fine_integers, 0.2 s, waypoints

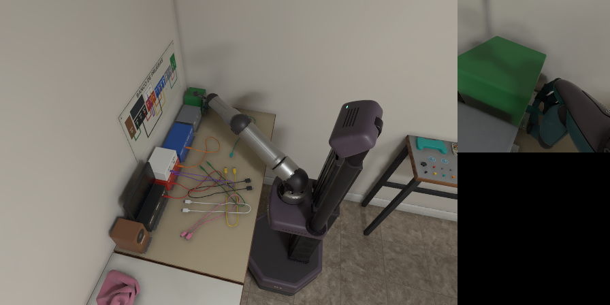R 643 -527 32, 37 -3 -93, -1 -100 3, 2, tips 15 36 106, 18 60 109, 6 45 63, -10 43 56, -22 42 51. Base. Camera 196 730 1220, 14 -61 -78, -97 -23 0
64297,-52680,3179,30539,-88,5825,152,1541,3568,10567,1847,5951,10875,623,4489,6297,-1017,4260,5621,-2192,4152,5100,0,0,0

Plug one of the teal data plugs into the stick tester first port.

64369,-52582,3132,30554,40,5792,835,1441,3068,10667,1747,6551,10875,673,4491,6339,-975,4221,5681,-2157,4152,5099,0,0,0
